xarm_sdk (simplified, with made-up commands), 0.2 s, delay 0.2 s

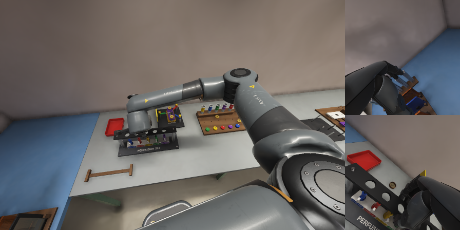R 503 10 135, -2 -2 -100, 99 -14 -2, 35, tips 17 18 124, 26 69 125, 6 69 124, -13 42 57. L 349 602 287, 0 0 -100, -23 -97 0, 96, tips 17 13 122, 29 -106 123, 6 -107 125, -18 -107 121. Base. Head -17 48. Camera 126 -23 650, 64 -20 -74, -30 -95 0
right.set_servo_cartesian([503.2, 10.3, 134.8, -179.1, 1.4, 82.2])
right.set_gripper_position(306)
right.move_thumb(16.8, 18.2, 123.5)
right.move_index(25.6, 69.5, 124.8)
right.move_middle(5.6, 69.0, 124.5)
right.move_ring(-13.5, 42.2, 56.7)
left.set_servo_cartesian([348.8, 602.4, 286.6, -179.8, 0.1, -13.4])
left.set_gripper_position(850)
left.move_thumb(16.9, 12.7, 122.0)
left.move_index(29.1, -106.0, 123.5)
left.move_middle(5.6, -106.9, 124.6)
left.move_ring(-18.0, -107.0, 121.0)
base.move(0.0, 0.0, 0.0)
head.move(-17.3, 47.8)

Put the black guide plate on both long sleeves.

right.set_servo_cartesian([502.3, 10.7, 130.7, -179.1, 1.4, 82.1])
right.set_gripper_position(178)
right.move_thumb(16.8, 29.3, 121.5)
right.move_index(25.6, 64.5, 123.8)
right.move_middle(5.6, 63.1, 122.5)
right.move_ring(-13.3, 41.4, 57.5)
left.set_servo_cartesian([348.6, 602.5, 286.7, -179.8, 0.1, -13.4])
